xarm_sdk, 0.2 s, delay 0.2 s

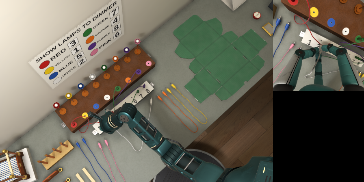R 590 -91 881, 28 -12 -95, -47 -88 -2, 4, tips 0 -6 151, 16 10 152, -5 3 151. Base. Camera 352 89 2211, 13 -27 -96, -91 -41 0
arm.set_servo_cartesian([589.7, -91.1, 880.5, -178.8, -17.6, -28.2])
arm.set_gripper_position(24)
arm.move_thumb(0.0, -6.2, 151.1)
arm.move_index(16.5, 9.5, 152.1)
arm.move_middle(-5.2, 3.0, 151.0)
base.move(0.0, 0.0, 0.0)

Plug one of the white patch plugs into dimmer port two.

arm.set_servo_cartesian([604.0, -104.4, 872.8, -173.0, 5.6, -47.0])
arm.set_gripper_position(154)
arm.move_thumb(0.0, 17.3, 134.6)
arm.move_index(-16.1, -9.5, 127.1)
arm.move_middle(23.3, -13.5, 124.9)
